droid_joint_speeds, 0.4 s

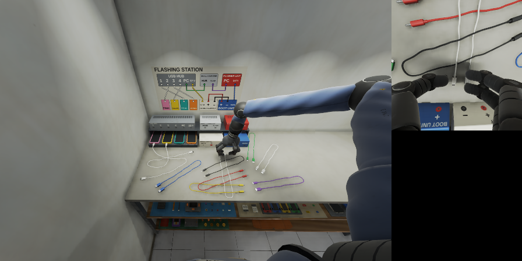R joints 98 51 -120 109 -61 -1 64, 697 -319 45, 1 10 -100, 14 98 10, 32, tips 0 -28 159, 15 26 160, -15 27 160. Torso joints 762. Base. Camera 141 -20 767, 75 -11 -65, -15 -99 0

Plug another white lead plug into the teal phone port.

[-0.03, 0.00, 0.01, -0.02, 0.01, -0.01, 0.06, 0.87, 0.000, 0.018, 0.000, 0.000, -0.013, 0.000, 0.000, -0.013, 0.000, 0.000, 0.000, 0.000, 0.000]
